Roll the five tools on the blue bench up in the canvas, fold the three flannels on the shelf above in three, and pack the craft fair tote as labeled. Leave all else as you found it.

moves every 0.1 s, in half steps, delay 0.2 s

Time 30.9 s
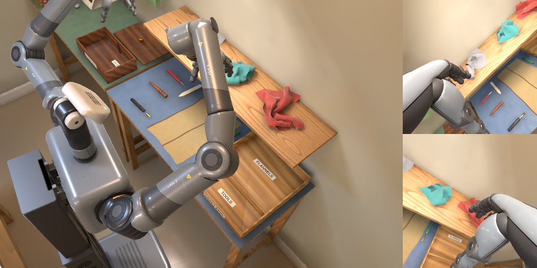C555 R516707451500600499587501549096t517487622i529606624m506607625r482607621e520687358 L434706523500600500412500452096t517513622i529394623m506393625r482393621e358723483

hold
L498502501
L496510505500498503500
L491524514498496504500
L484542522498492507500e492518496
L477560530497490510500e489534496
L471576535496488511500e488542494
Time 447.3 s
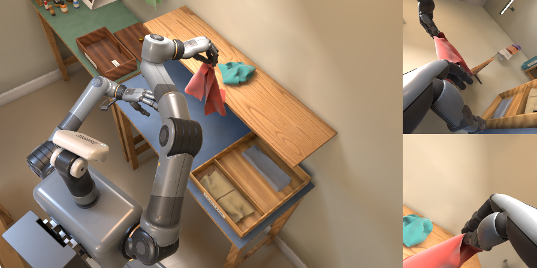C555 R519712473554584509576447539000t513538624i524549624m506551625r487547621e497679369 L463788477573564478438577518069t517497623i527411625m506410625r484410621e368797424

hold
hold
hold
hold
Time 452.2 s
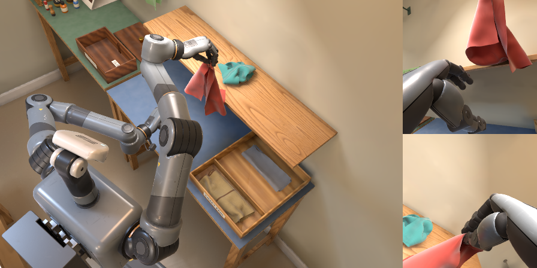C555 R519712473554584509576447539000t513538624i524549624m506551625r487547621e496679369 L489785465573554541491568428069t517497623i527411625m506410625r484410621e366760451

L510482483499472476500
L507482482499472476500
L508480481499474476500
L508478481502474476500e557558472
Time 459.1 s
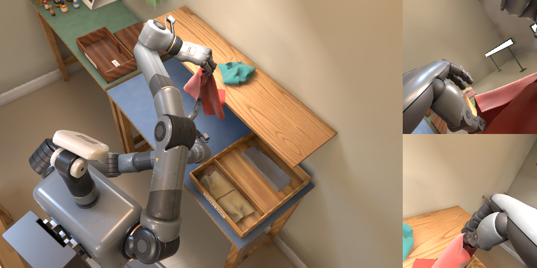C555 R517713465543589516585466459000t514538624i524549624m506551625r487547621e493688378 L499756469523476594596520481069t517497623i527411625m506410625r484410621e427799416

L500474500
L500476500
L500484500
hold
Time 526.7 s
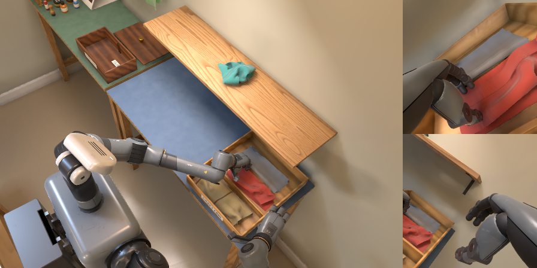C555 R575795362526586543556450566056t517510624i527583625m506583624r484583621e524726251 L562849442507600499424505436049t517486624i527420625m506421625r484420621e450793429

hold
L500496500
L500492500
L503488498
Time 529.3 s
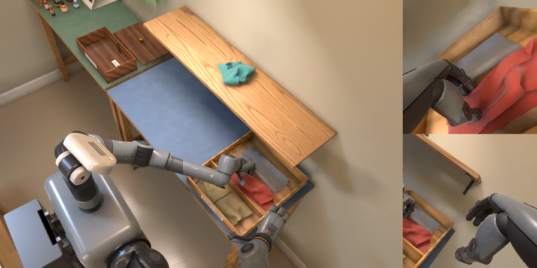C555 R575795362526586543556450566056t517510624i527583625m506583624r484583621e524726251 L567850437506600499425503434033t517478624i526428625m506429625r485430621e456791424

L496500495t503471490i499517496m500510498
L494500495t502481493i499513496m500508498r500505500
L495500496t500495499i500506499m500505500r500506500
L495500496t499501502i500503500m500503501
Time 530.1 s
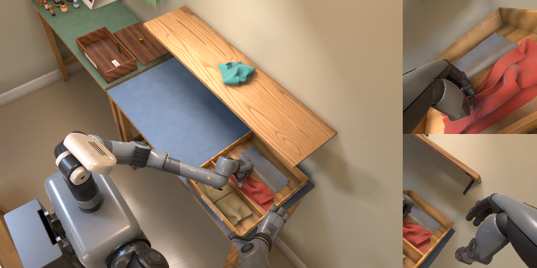C555 R575795362526586543556450566056t517510624i527583625m506583624r484583621e524726251 L565850435508600500425505434002t518459620i525441623m506439623r486440621e453793425

Lt500504502i500499501
Lt500503501r500502500
Lm500501500r500502500
Lm500501500
Lt500502500i500498500m500499500r500499500
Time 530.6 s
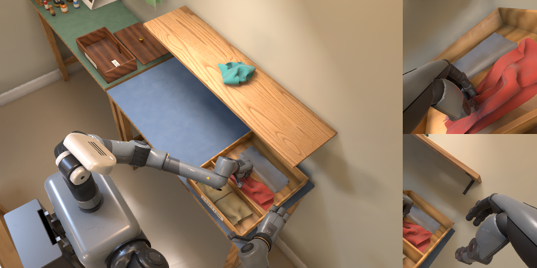C555 R575795362526586543556450566056t517510624i527583625m506583624r484583621e524726251 L565850435508600500425505434007t517465623i525441624m506441624r487446621e453792425

L503500500502500499500t500509501i501491501m500491501r499490500
L504500502t500516501i501484501m500485501r498480500
L505500504502500496500t500516500i501484500m500485500r499484500
L505500504i501487499m500487499r499490500
L504502505502500499500i501495499m500490499r499493500
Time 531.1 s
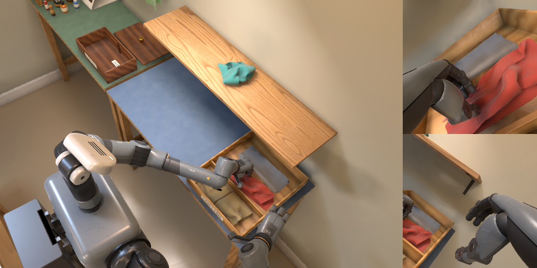C555 R575795362526586543556450566056t517510624i527583625m506583624r484583621e524726251 L565849436508600501425507434028t517476624i526430625m506431625r486432621e453792425

L505498504502500499500t500502500i500499500m500497500
L505498504m500501500
L505498504500500497500
L504498505502500496500m500502500
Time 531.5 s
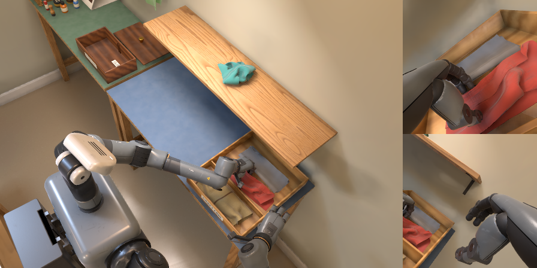C555 R575795362526586543556450566056t517510624i527583625m506583624r484583621e524726251 L566849437510599502425509434045t517483623i526422624m506420624r485423621e453792425

L504500505
L502500503502500499500
L504498502502500499500
L505498504503500498500
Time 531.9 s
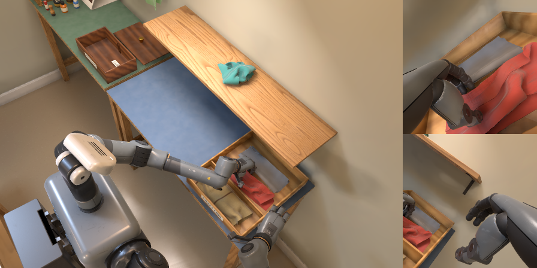C555 R575795362526586543556450566056t517510624i527583625m506583624r484583621e524726251 L567849438512599503425511434044t517484623i526423625m506423624r485423621e454792425

hold
hold
hold
hold
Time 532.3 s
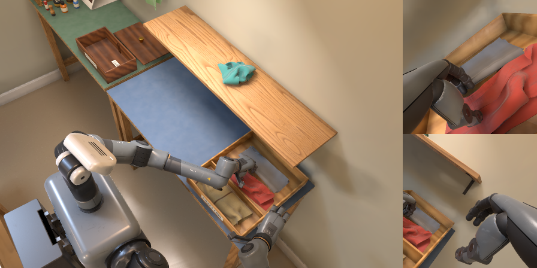C555 R575795362526586543556450566056t517510624i527583625m506583624r484583621e524726251 L568849438513599504425513435044t517484623i526423625m506423624r485423621e454792425

hold
Re496514491
Re493520488
Re492524486
Re493528490
Re493528490
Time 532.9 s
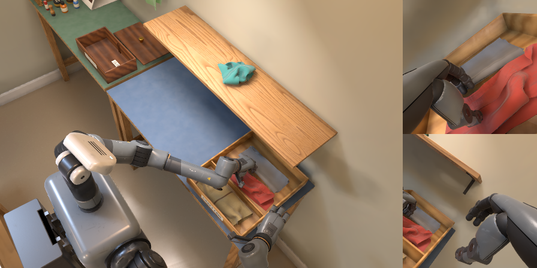C555 R575795362526586543556450566056t517510624i527583625m506583624r484583621e523728250 L568849438513599504425513435044t517484623i526423625m506423624r485423621e454791425

Re492532489
Re489534486
Re488540484
Re490542487
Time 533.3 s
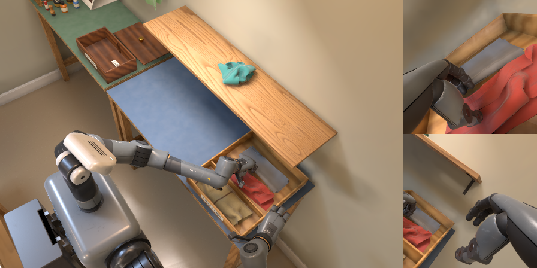C555 R575795362526586543556450566056t517510624i527583625m506583624r484583621e521734248 L568849438513599504425513435044t517484623i526423625m506423624r485423621e454791425

Re487544490
R500500500e484546489
Re484546492
Re485544494
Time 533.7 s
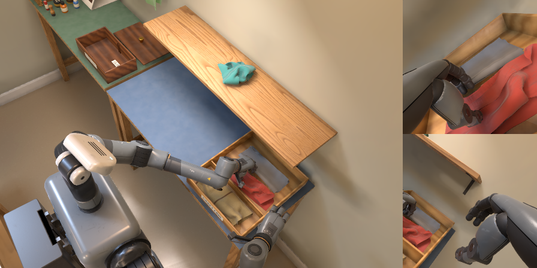C555 R575795362526586543556450566056t517510624i527583625m506583624r484583621e519743245 L568849438513599504425513435044t517484623i526423625m506423624r485423621e454792425

Re484548495
Re480556497
R500500500e478560501
Re477560503
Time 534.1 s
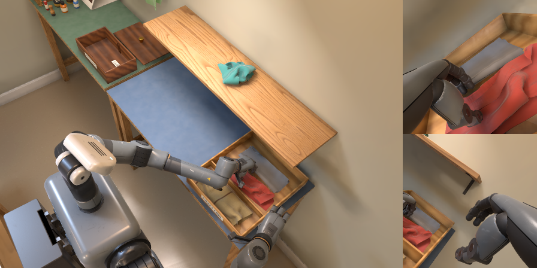C555 R575795362526586543556450566056t517510624i527583625m506583624r484583621e515752244 L568849438513599504425513435044t517484623i526423625m506423624r485423621e454792425

Re475564507
Re472570513
Re477556513
hold
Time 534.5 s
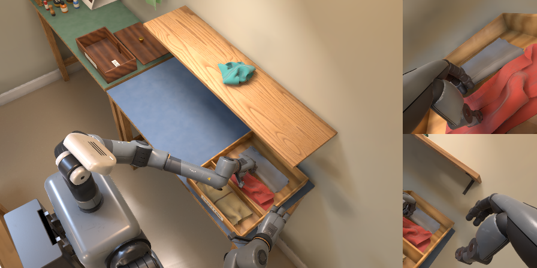C555 R575795362526586544556450566056t517510624i527583625m506583624r484583621e509769245 L568849438513599504425513435044t517484623i526423625m506423624r485423621e454792425

R499500498
hold
R500500500
R501502502498500501500t500503500i500497500m500497500r500497500
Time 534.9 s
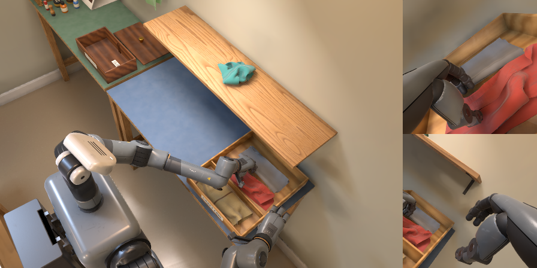C555 R575795362526586543555450566056t517510624i527583625m506583624r484583621e507772246 L568849438513599504425513435044t517484623i526423625m506423624r485423621e454792425

R503508510497498502500t500508500i499492500m500492500r501492500 L498496501500502500500
R507516522495496504500t500503500i500498500m500499500r501494500 L498492501498506501500
R509524536492492503500t501513499i500493500m500497500r500495500 L498488501498508501500
R514532545490490503500t500503500i500496500m500497500r500497500 L497486502498510501500
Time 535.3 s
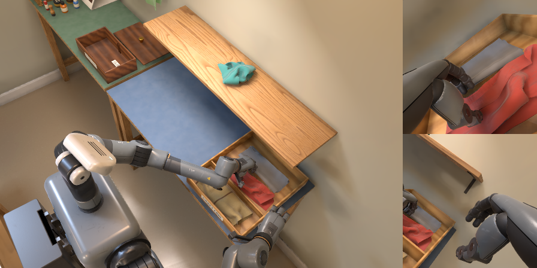C555 R576797363525587542555451568047t517515624i526578625m506578624r485578621e509772247 L568848438513599504425513435044t517484623i526423625m506423624r485423621e454792425

R516536551488488504500t500504500i500495500m500495500r500496500 L494488505498510501500
R514538552488488507500t499501500i500497500m500495500 L490490507498508501500
R513536550488488507500t500506499i500496500m500499500 L483492510500506503500
R513534548489488506500t501518496i499490498m500496499 L478496514
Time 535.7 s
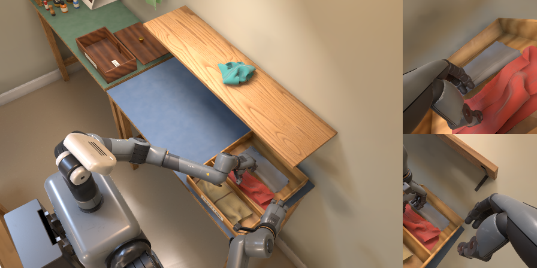C555 R579805374518592536551460576036t517520624i526573625m506574624r485573621e521771256 L567845439512599502420511441044t517484623i526423625m506423624r485423621e451791429

R515534549489490506500t500502500i500498500m500499500 L476498518
R514538552488488504500t500495501i500503500 L475500519
R514538552488488504500 L476500518
R515536549488488504500 L478500517
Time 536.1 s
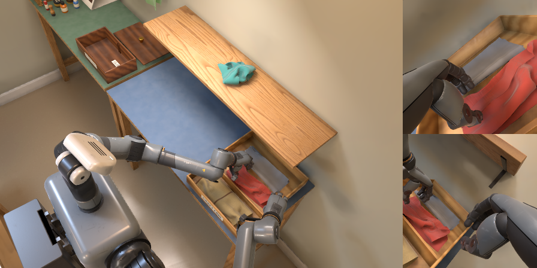C555 R581812383512595530546468583024t517529622i525568624m506572624r485573621e528771265 L563845442511599502419510442044t517484623i526423625m506423624r485423621e448792431

R515536546488490504500 L481504512
R517534542488490504500 L488504507
R517530540490492503500 L494506502
R518528537491492502500 L497506502
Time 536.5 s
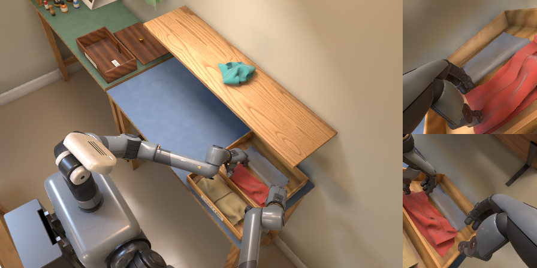C555 R584821394506597522540478589033t517522623i526572624m506572624r485573621e536771278 L558845445511599502419510442044t517484623i526423625m506423624r485423621e443793434

R517528535491492502500 L497508500
R517526535490492500500 L497506500
R517528535490492500500
R517528535491492502500
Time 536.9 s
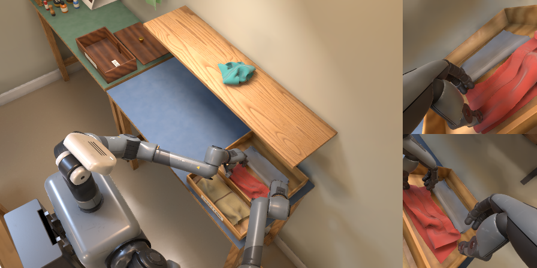C555 R588827401503599515534485593033t517522623i526572624m506572624r485573621e540771291 L557847445511599502419510442044t517484623i526423625m506423624r485423621e442794434

R514526532491494502500 L500500500
R512520526493496500500
R506514515494496499500
R503506508
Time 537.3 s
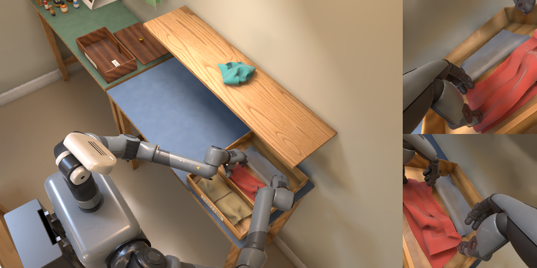C555 R592834409501600507529492595033t517522623i526572624m506572624r485573621e541770306 L557847445511599502419510442044t517484623i526423625m506423624r485423621e442794434

R501502502
hold
hold
hold
R498504501498502501500
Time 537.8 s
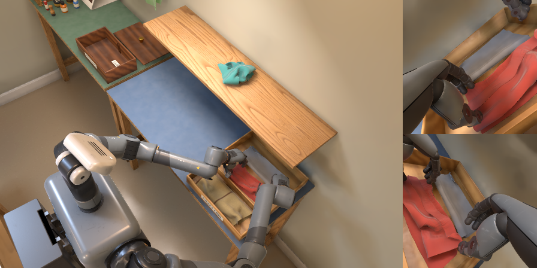C555 R592834410502600506528493596033t517522623i526572624m506572624r485573621e541770308 L557847445511599502419510442044t517484623i526423625m506423624r485423621e442794434

R497512502497504502500
R494520505496508501500
R492526506494510502500
R492528506494510502500
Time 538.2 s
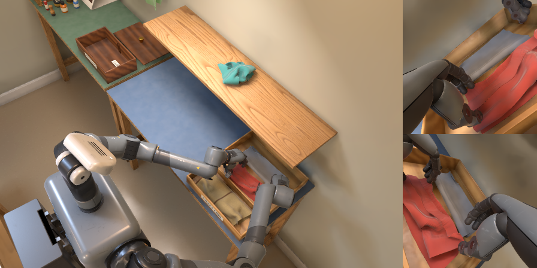C555 R592837410501600504531496595033t517522623i526572624m506572624r485573621e541771310 L557847445511599502419510442044t517484623i526423625m506423624r485423621e442794434

R495526504496508501500
R496524501497504500500
R497520500
R500516500498500501500
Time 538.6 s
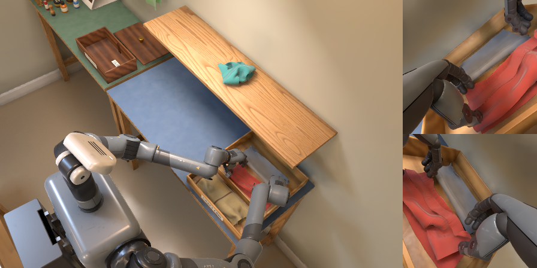C555 R591842411500600501536499593033t517522623i526572624m506572624r485573621e539773312 L557847445511599502419510442044t517484623i526423625m506423624r485423621e442794434

R500514500
R500508500
R500506500
hold
